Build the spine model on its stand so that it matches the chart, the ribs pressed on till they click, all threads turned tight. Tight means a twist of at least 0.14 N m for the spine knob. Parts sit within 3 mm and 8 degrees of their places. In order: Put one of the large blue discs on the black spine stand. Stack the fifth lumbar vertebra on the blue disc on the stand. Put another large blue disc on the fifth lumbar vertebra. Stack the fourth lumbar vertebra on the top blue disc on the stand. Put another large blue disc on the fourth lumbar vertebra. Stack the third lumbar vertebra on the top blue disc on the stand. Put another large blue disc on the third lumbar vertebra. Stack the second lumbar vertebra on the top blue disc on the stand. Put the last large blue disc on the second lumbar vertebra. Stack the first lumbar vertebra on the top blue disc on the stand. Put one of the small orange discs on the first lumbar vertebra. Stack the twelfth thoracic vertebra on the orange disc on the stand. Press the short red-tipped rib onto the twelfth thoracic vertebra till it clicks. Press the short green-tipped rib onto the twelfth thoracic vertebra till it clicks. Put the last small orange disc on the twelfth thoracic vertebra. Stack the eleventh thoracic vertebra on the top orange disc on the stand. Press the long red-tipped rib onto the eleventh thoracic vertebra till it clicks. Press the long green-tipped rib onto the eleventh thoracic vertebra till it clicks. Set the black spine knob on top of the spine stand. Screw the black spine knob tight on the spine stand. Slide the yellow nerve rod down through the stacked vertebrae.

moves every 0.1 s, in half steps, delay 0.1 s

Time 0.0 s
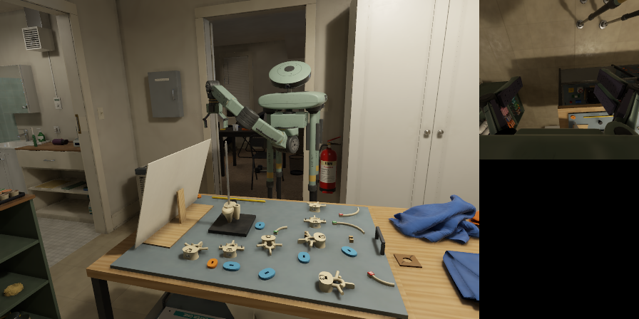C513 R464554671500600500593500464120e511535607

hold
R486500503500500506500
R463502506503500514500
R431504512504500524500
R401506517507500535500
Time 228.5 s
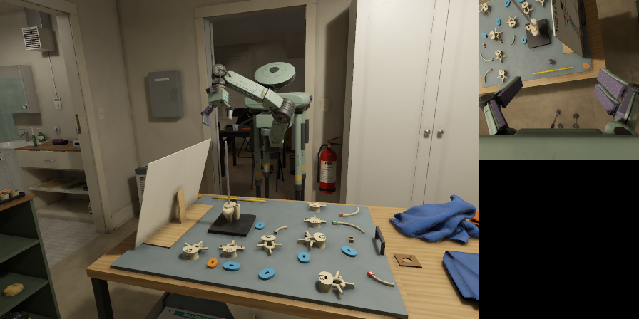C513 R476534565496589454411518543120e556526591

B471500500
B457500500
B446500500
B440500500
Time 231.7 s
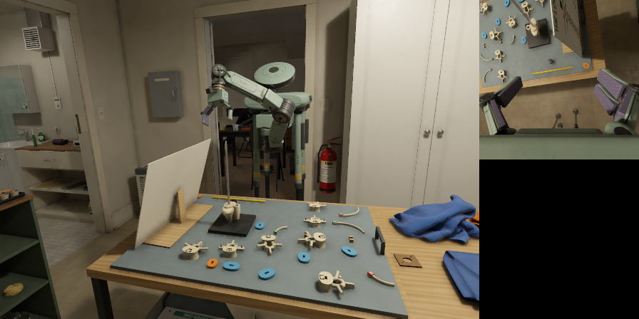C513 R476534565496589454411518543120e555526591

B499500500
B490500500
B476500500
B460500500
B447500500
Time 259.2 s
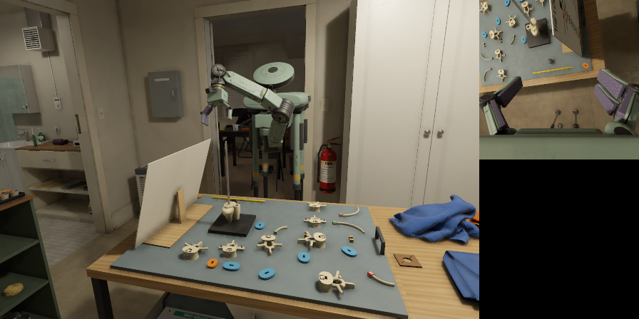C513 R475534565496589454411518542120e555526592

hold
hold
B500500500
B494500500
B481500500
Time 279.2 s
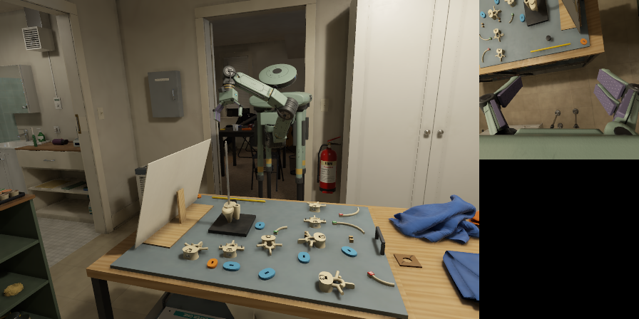C513 R485534592497589454411518541120e564526620

B559499499
B557499500
B548500500
B534500500
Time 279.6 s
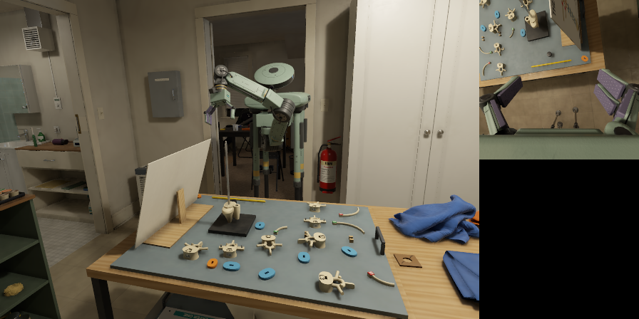C513 R477534572497589455411518542120e558526603

B517500500
hold
hold
hold
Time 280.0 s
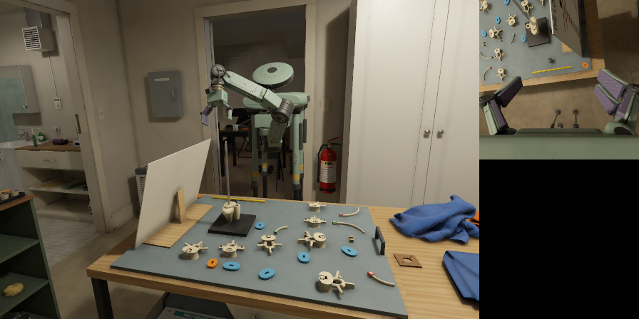C513 R475534566497589455411518542120e554526594

hold
hold
hold
hold
B494500500
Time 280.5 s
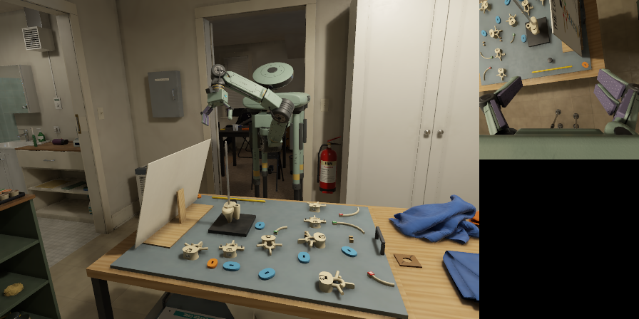C513 R475534567497589454411518542120e555526594

B482500500
B466500500
B453500500
B444500500
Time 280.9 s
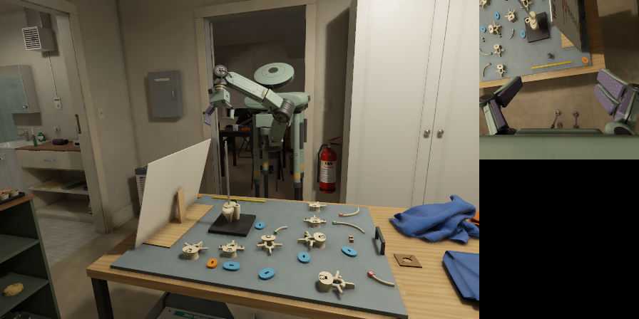C513 R479534578497589455411518542120e558526605

B440500500
B444500500
B452500500
B465500500
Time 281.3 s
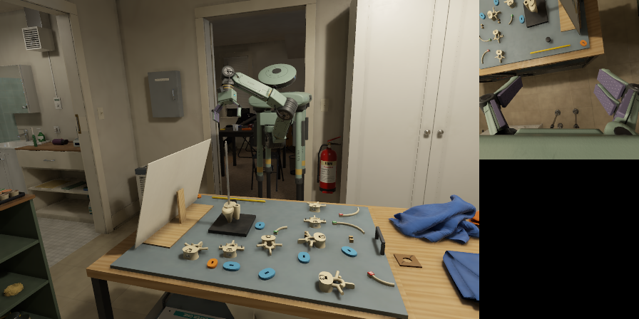C513 R486534598496589454411518542120e565526623

B481500500
hold
hold
hold
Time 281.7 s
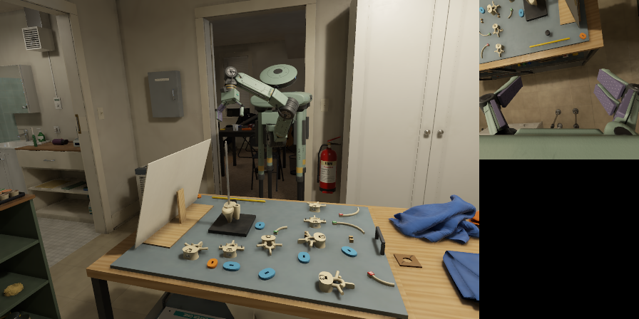C513 R489534604496589454411518542120e568526632

hold
hold
hold
hold
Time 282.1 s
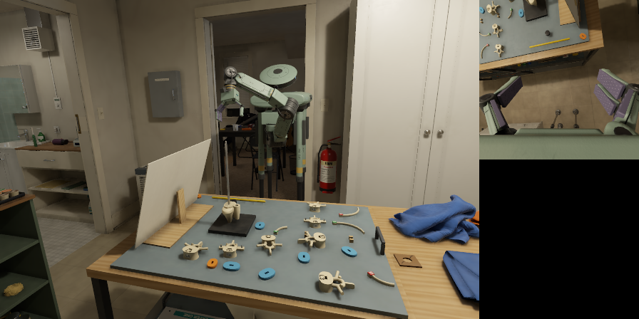C513 R489534604497589454411518542120e568526632

B504500500
B515500500
B530500500
B545500500
B556500500
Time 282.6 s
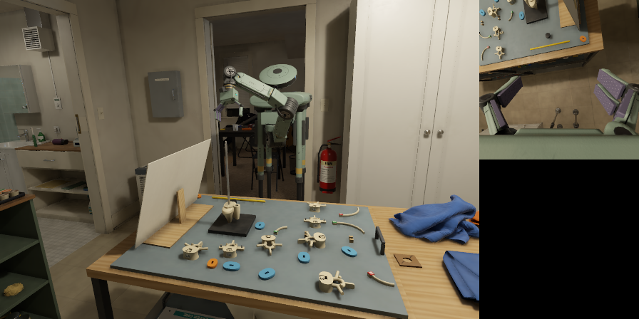C513 R486534597496589454411518542120e565526622

B560500501
B557499501
B551499500
B539500500
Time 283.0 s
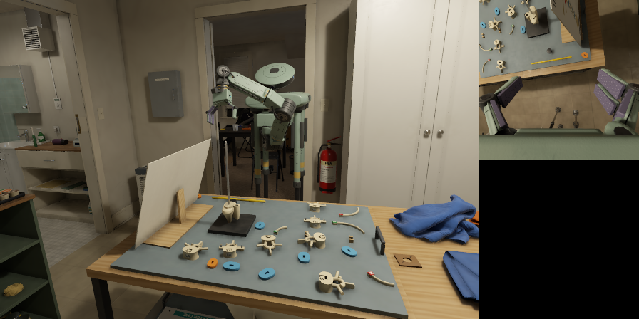C513 R479534576497589455411518541120e558526605

B524500500
hold
hold
hold
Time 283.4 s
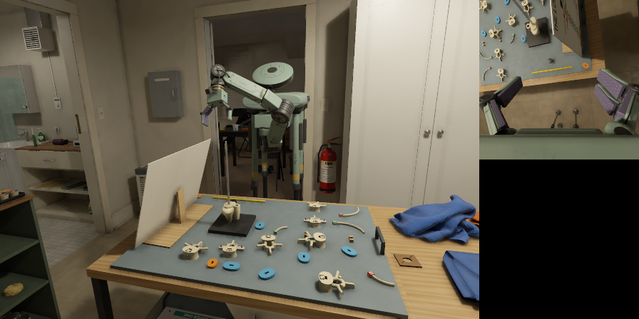C513 R475534565497589455411518541120e554526594

hold
hold
hold
hold
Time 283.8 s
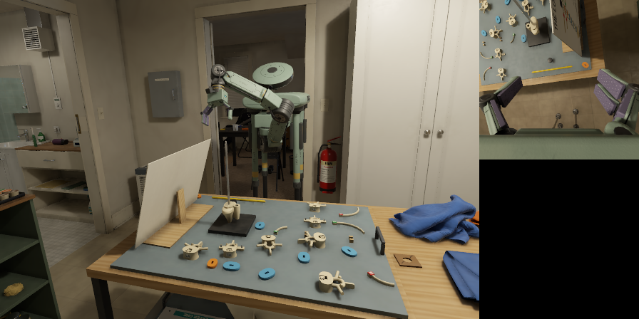C513 R475534567497589454411518541120e555526594

B498500500
B488500500
B473500500
B457500500
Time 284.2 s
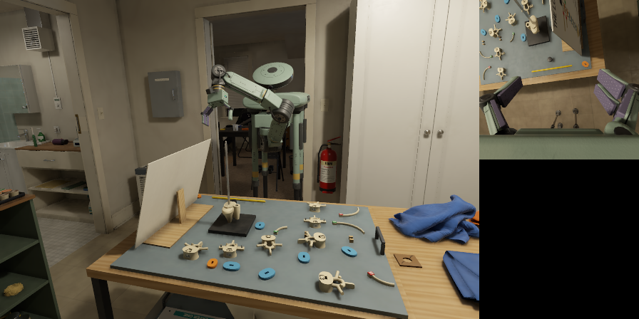C513 R477535570497589455411518541120e556526599

B446500500
B441500500
B443500500
B449500500
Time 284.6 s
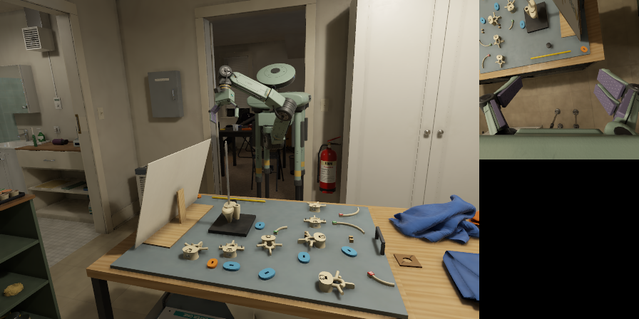C513 R485534593497589454411518541120e564526620

B459500500
B473500500
hold
hold
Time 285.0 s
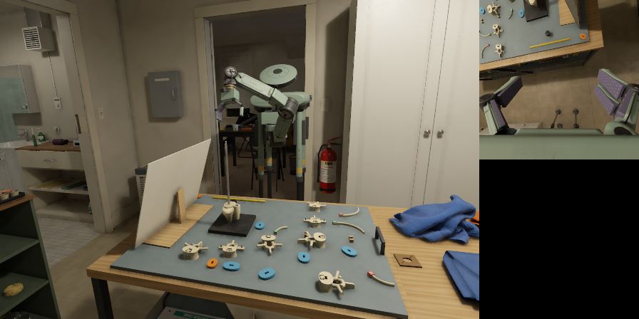C513 R489534605496589454411518541120e568526632

hold
hold
hold
hold
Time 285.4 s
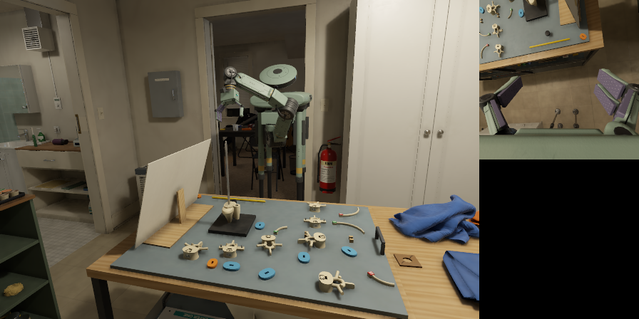C513 R489534604497589454411518541120e568526632

hold
B501500500
B510500500
B524500500
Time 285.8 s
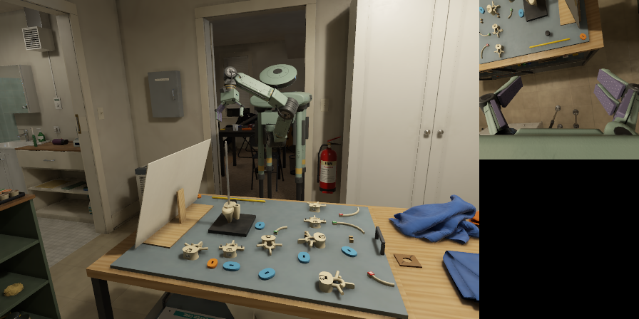C513 R488534603497589454411518541120e567526631

B540500500
B551499500
B558499500
B558499500
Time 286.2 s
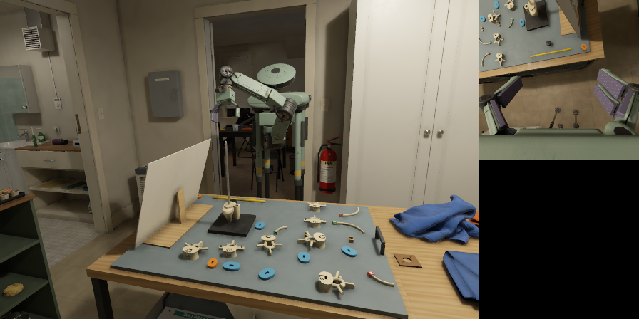C513 R481534585497589454411518541120e561526612

B554500500
B545500500
B531500500
B513499500
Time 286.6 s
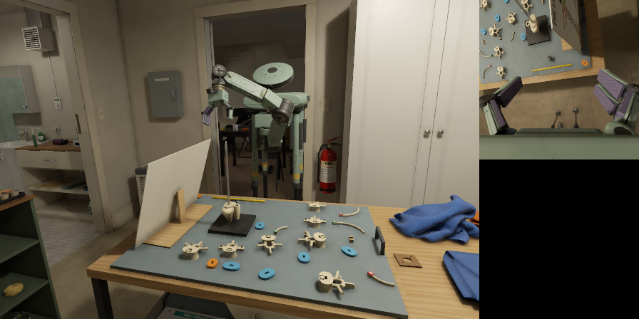C513 R475535567497589455411518541120e555526597

hold
hold
hold
hold
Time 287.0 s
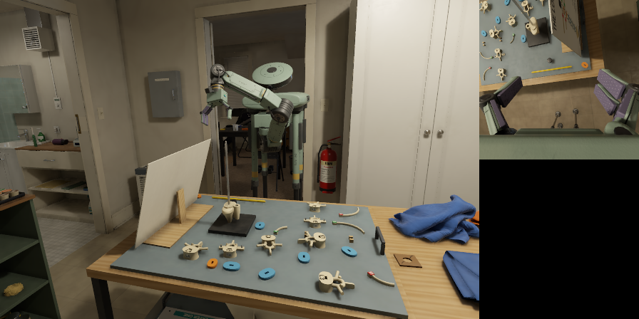C513 R475534567497589454411518541120e554526594

hold
hold
B499500500
B492500500
B479500500
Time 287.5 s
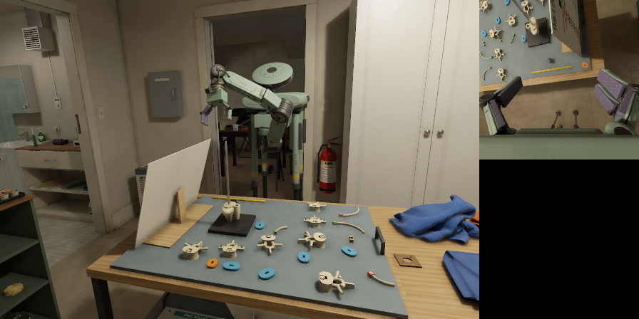C513 R475534566497589454411518541120e554526594

B463500500
B450500500
B443500500
B440500500
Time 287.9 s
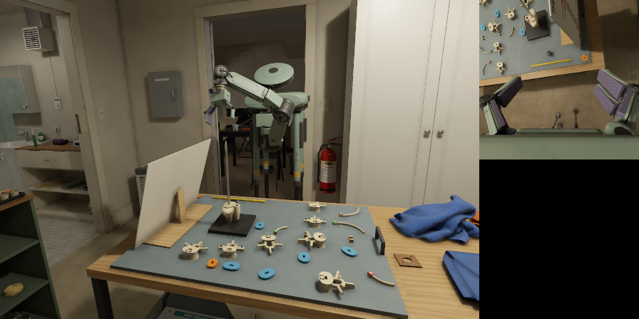C513 R480534582497589455411518541120e560526612

B444500500
B452500500
B466500500
B483500500
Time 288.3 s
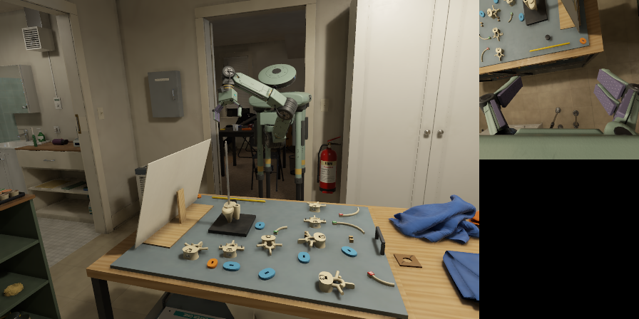C513 R488534603496589454411518541120e567526631

hold
hold
hold
hold
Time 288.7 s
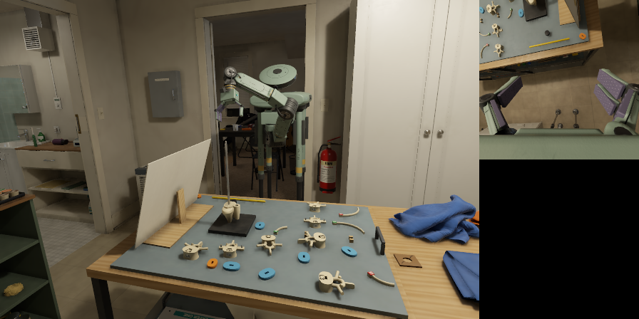C513 R488534604497589454411518541120e568526632

hold
hold
hold
B506500500
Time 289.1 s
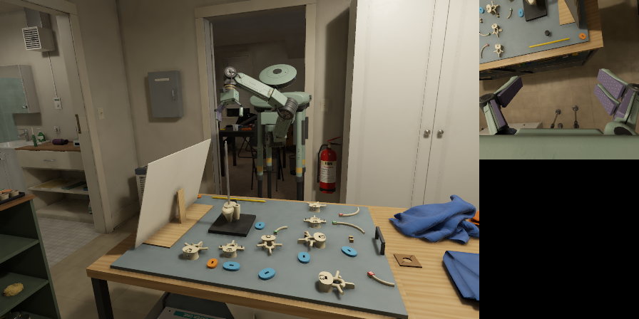C513 R488534604497589454411518541120e567526632

B518500500
B533500500
B547500500
B556500500
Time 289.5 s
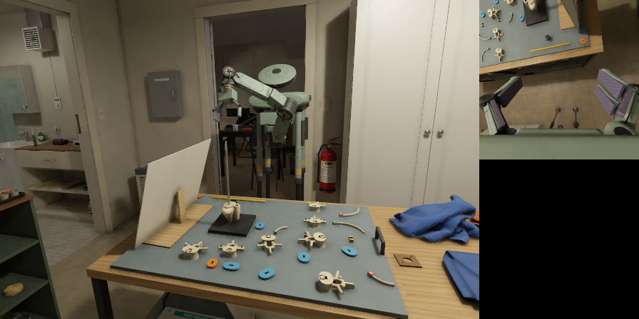C513 R484534593497589454411518541120e564526621

B559500500
B556499500
B550499500
B537500500
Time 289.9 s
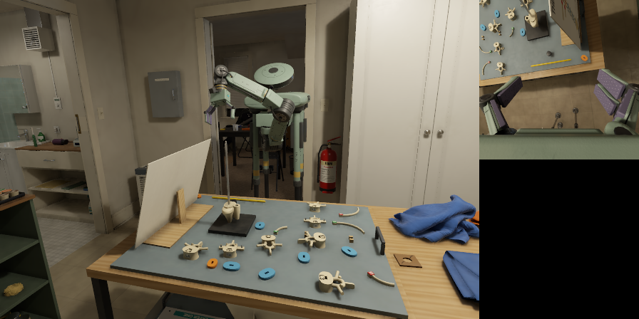C513 R476534571497589455411518541120e555526599

B521500500
hold
hold
hold
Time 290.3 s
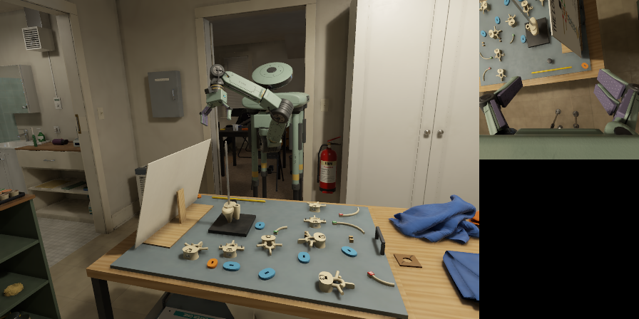C513 R474534566497589455411518541120e554526594

hold
hold
hold
hold
B497500500
